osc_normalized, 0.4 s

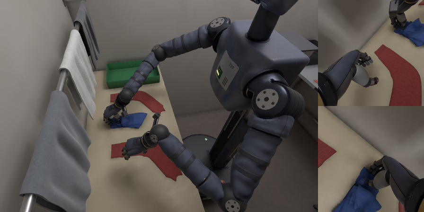R 649 -98 819, 0 1 -100, 100 6 0, 21, tips 14 28 125, 21 64 125, 4 64 125, -12 64 122, -28 67 109. L 515 150 914, 0 0 -100, -98 21 0, 52, tips 15 -13 124, 21 -80 125, 4 -80 125, -13 -81 122, -27 -82 109. Base. Camera 463 497 1636, -9 -64 -76, -99 14 0

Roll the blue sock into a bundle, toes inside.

[-0.027, -0.001, -0.006, 0.000, 0.000, 0.000, 0.88, 0.001, 0.035, 0.001, 0.000, -0.045, 0.001, 0.000, -0.040, 0.001, 0.000, -0.041, 0.000, 0.002, -0.048, 0.000, 0.000, 0.000, 0.000, 0.000, 0.000, 0.000, -0.08, 0.000, 0.000, 0.000, 0.000, 0.000, 0.000, 0.000, 0.000, 0.000, 0.000, 0.000, 0.000, 0.000, 0.000, 0.000, 0.000, 0.000, 0.000]
